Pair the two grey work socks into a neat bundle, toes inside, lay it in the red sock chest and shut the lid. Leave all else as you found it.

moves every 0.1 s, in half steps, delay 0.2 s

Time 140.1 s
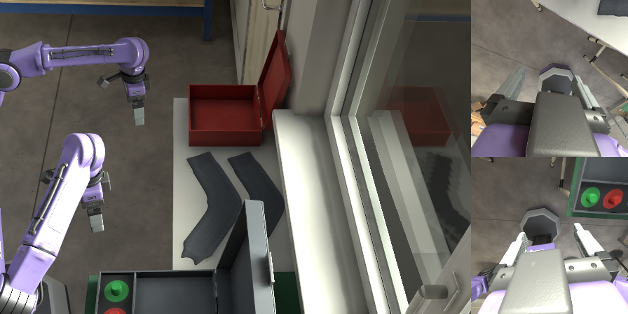C548 R437804467500600500530500405094e408782395 L450816569500600500530500404094e368773558

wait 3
Re502498498 Le498492500
hold
Re506492494 Le498482500
R500502500e506492492 Le498480502
Re508488490 Le496474502
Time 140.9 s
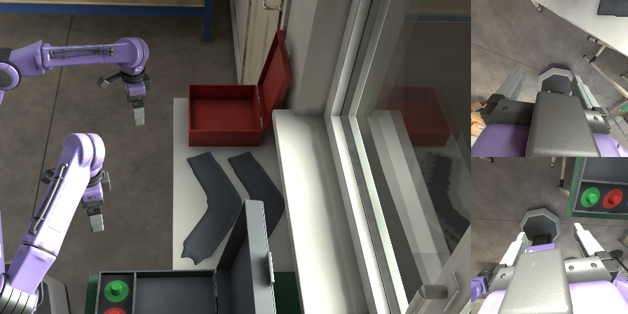C548 R437803467500600500530500405094e408782395 L450816569500600500530500404094e368772558

Re508490490 L500502500e498474502
Re510488490 Le498470500
Re510486490 Le498468500
Re510484488 Le498464502
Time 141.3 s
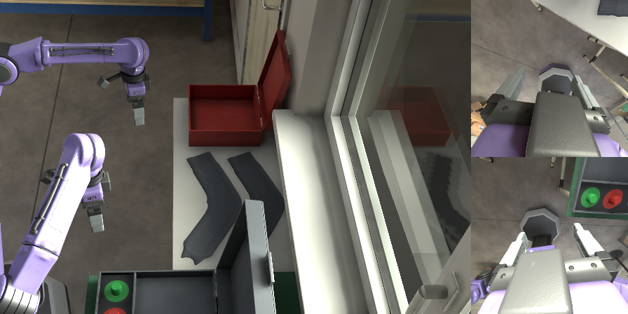C548 R437804467500600500530500404094e409780394 L450816569500600500530500404094e367768558

Re510482488 Le498462502
Re510480488 Le500460502
Re510480488 Le500458502
R500502500e512478489 Le502458502
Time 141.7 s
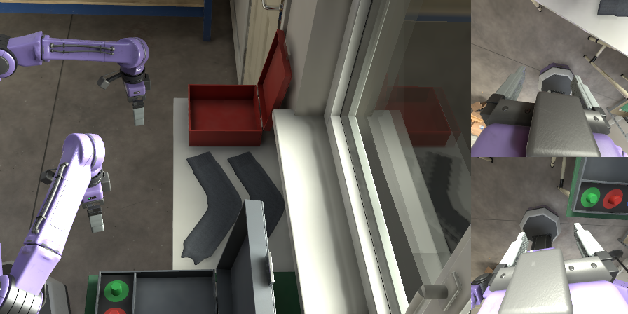C548 R437804467500600500530500405094e411777392 L451816569500600500530500404094e367761558

Re512476489 Le502456502
Re512476489 Le504454502
Re510474488 Le504454502
Re510474490 Le506456502
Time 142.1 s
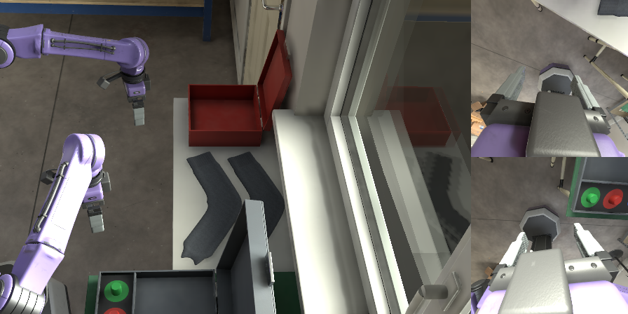C548 R437804467500600500530500404094e413773390 L451816569500600500530500404094e368754559

Re510474490 Le508458502
Re510474490 Le508458502
Re510474490 Le508458502
Re508474492 Le510458502
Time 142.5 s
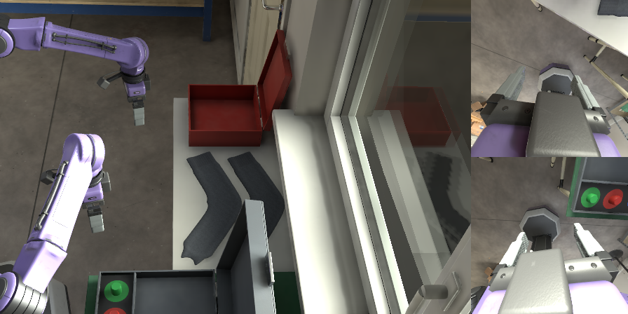C548 R437804467500600500530500405094e415768388 L451816569500600500530500404094e369745559

Re508474492 Le510460502
Re508474492 Le512460502
Re508474494 Le512460502
Re508472494 L500500500e512460502
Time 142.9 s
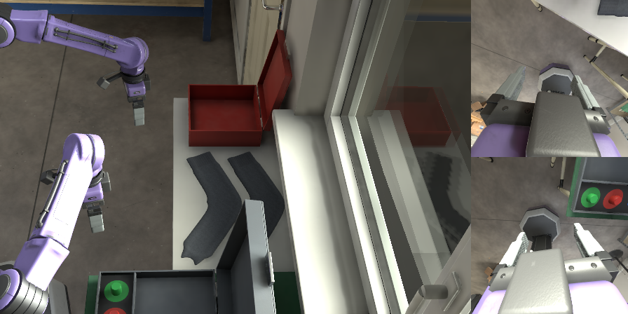C548 R437804467500600500530500405094e417763386 L450816569500600500530500404094e371738560

Re508472494 Le514462503
Re508472494 Le514462503
R500498500e508472494 Le514462503
Re508472496 Le516464503
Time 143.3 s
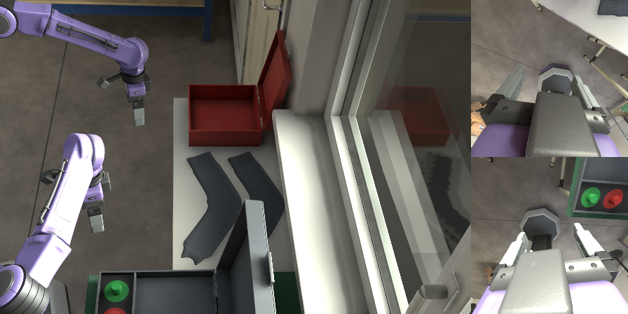C548 R437804467500600500530500405094e419758385 L451816569500600500530500404094e373730560

Re508472496 Le516464503
Re506470496 Le516466503
Re506472496 Le516466503
Re506472498 Le516468503
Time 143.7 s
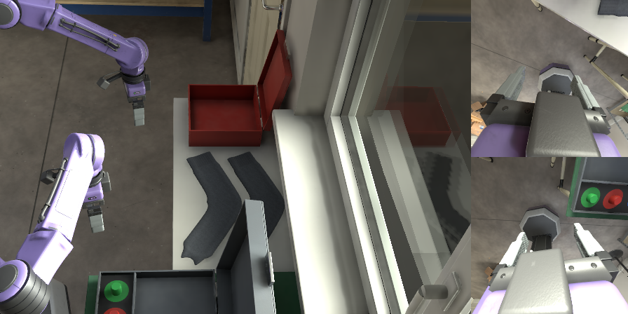C548 R437804467500600500530500405094e420753384 L451817569500600500530500404094e376724561

R498498500e506472498 L498498500e516468503
Re506476498 Le514472503
Re506480500 Le512476502
Re504482500 Le512482500
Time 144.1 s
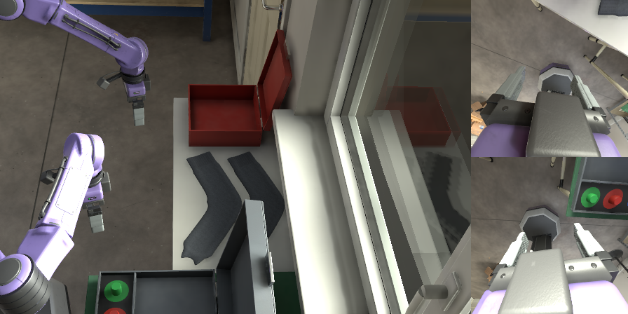C548 R437804467500600500530500405094e421747384 L450817569500600500530500404094e379718561

Re504484500 Le510484500
Re502484500 Le508486500
Re502488500 L500498500e508488502
Le506490500
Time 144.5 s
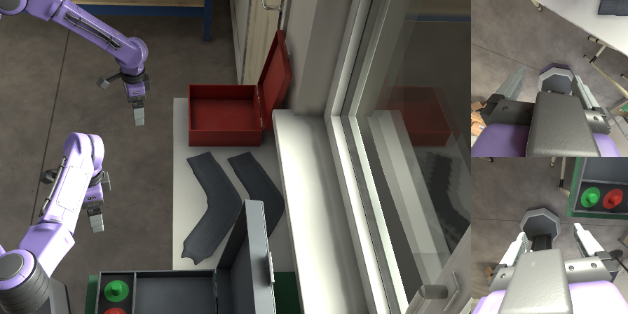C548 R437804467500600500530500405094e422744384 L450816569500600500530500404094e382714561

R500498500
Re500492500 Le504494500
L500498500
hold
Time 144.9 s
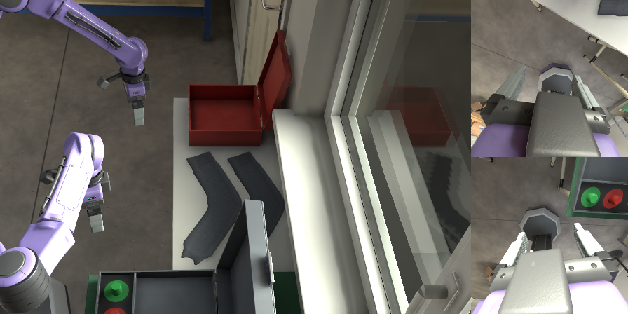C548 R437804467500600500530500405094e423742384 L450816569500600500530500404094e383712561

hold
hold
B500500502
B500500510
B500500524
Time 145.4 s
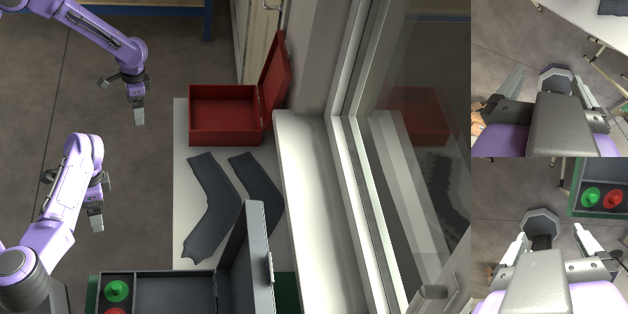C548 R437804467500600500530500405094e423741384 L450816569500600500530500404094e383712562

B500500539
R500498504 L498500504 B500500553
B500500563
R500498504 L498500504 B500500569
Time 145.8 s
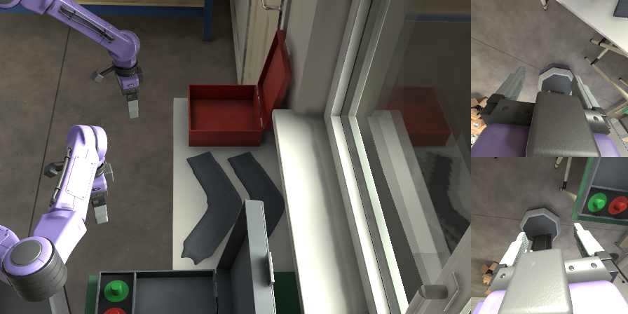C548 R437804475500600500538500407094e429741390 L443816578500600500537500407094e378712565

B500500572
L498498500 B500500573
R498500500 B500500570
B500500564
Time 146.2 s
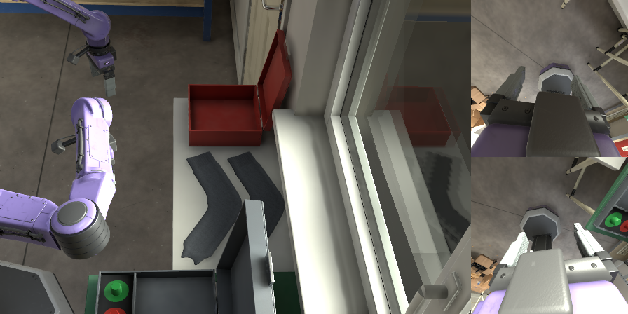C548 R436803498500600500556500417094e445741411 L420816599500600500556500417094e360712572

B500500554
B500500542
L502500498 B500500528
R502500496 B500500513
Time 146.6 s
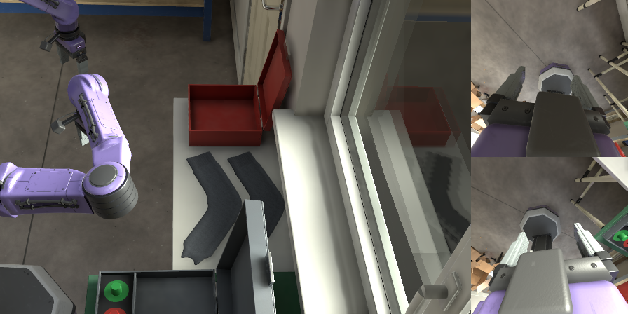C548 R431804516500600500570500428094e456741435 L397816613500600500570500428094e342711576

L504500498 B505500503
B516500499
L504500500 B530500499
B542500499
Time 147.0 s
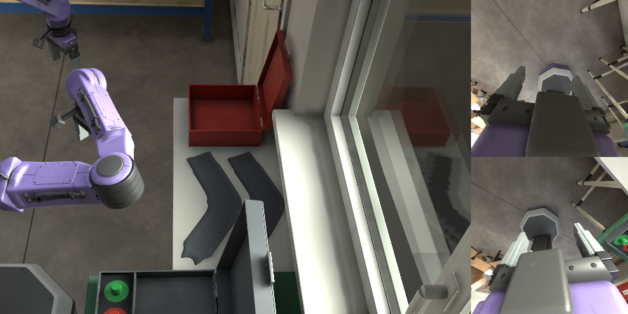C548 R430803520500600500573500431094e459741441 L393816616500600500572500431094e337712577

B552500500
B559500500
B563500500
B563500500
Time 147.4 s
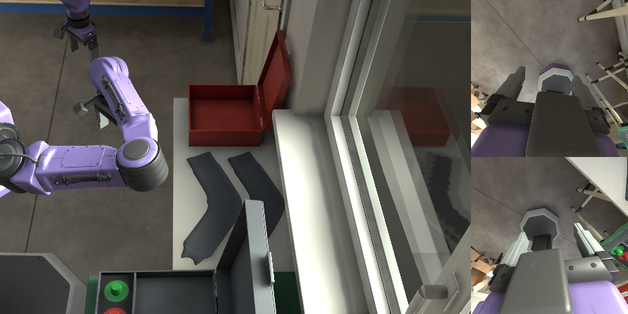C548 R444804534500600500572500431094e470741453 L407816630500600500572500431094e349712589

B561500500
B556500500
R498498498 B548500500
B538500500
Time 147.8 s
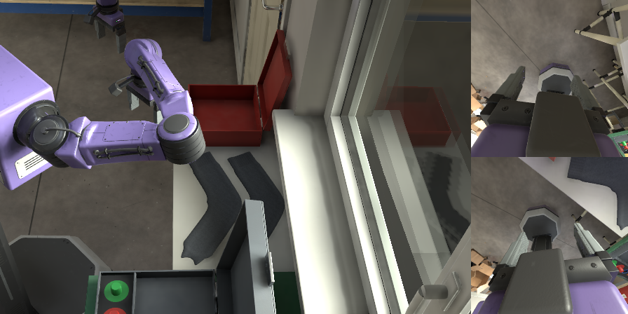C548 R463804554500600500572500431094e488741472 L425816650500600500572500431094e367712608

B525500500
B512500499
B502500496
B499500487
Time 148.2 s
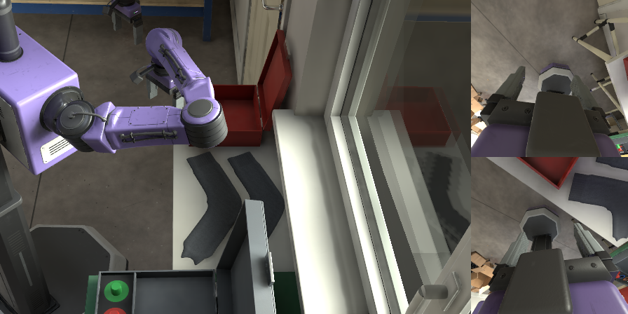C548 R473804564500600500572500431094e500741485 L436817660500600500572500431094e379712620

B499500476
L504500500 B500500464
R506502500 L506502500 B500500455
R502500498 B500500446
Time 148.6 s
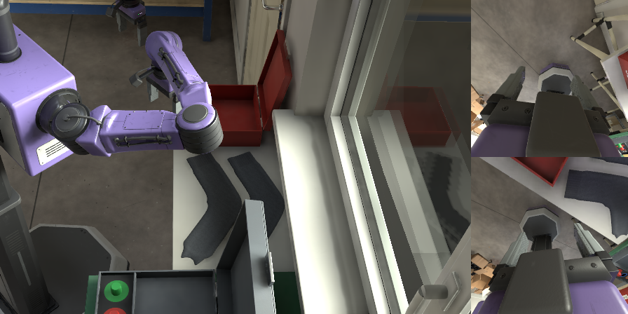C548 R474803559500600500569500428094e499741480 L441816657500600500569500428094e383712620

B500500438
R498498496 L500498496 B500500431
B500500426
B500500423
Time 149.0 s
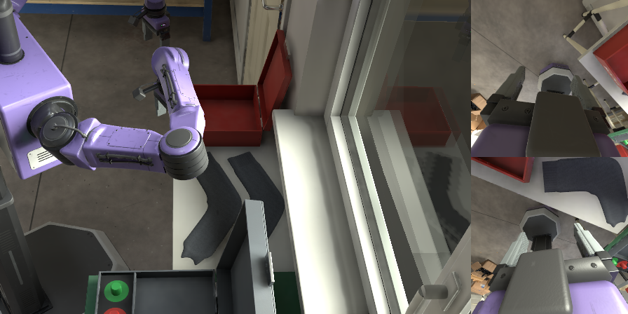C548 R478803542500600500556500417094e491741462 L463816643500600500556500417094e398712618

B500500420
B500500419
B500500420
B500500422
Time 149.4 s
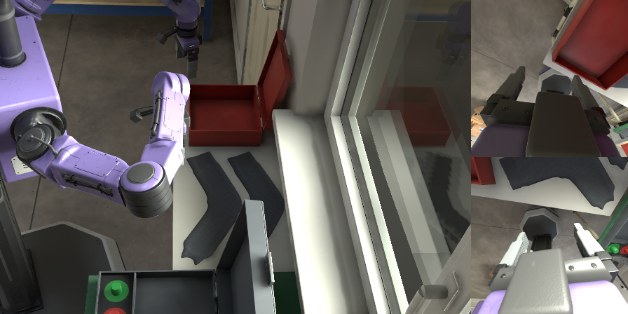C548 R480803517500600500535500406094e473741436 L488816619500600500535500406094e418712610

B500500426
B500500431
B500500438
B500500446
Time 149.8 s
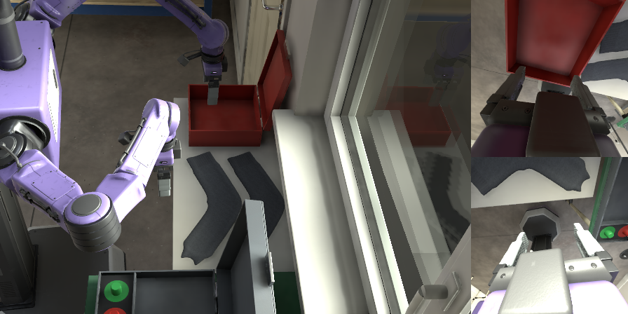C548 R475803493500600500513500401094e450741416 L506816591500600500513500401094e437712597

L500500502 B500500456
R500500502 L500500504 B500500465
B500500475
B500500486
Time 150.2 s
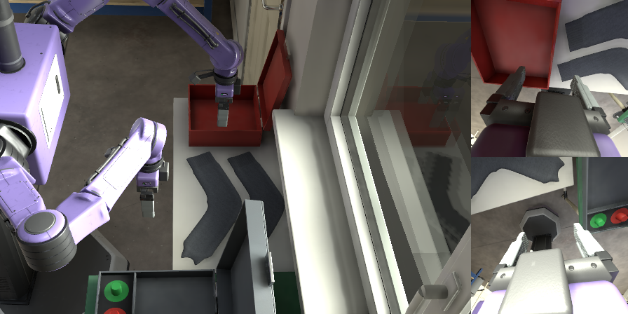C548 R469803478500600500498500400094e431741405 L515816570500600500498500400094e448712586

R502500504 L498500504
hold
hold
hold
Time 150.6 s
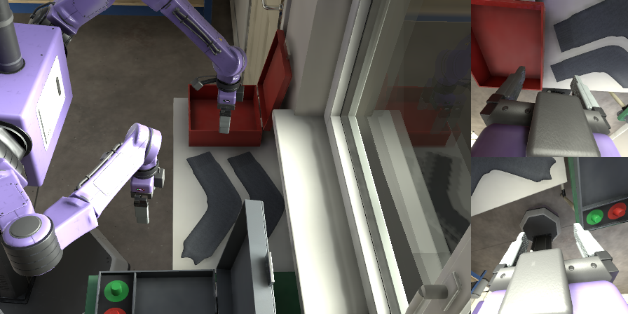C548 R467804475500600500494500400094e425741402 L516816565500600500494500400094e451712582

hold
R510506500500500500460 L496502496500494500460
R524514501500500500460 L492508494500488500460
R548526502500500500460 L485514487500478500460
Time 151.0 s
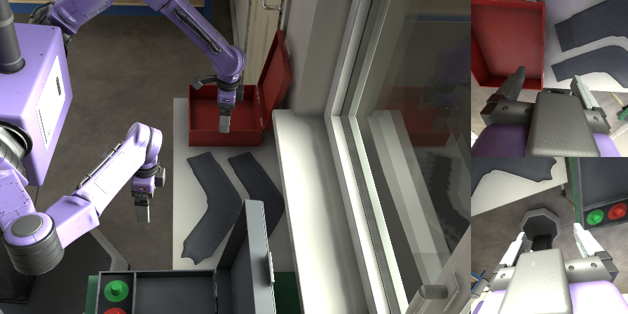C548 R468804475500600500494500400094e425741403 L516816565500600500494500400094e451712582

R568538501500500500482 L477520483500468500474
R584546501e545520530 L473524479500462500500
R588548502e547526532 L471528477500458500500
R590548502e548526538 L471528475500458500500
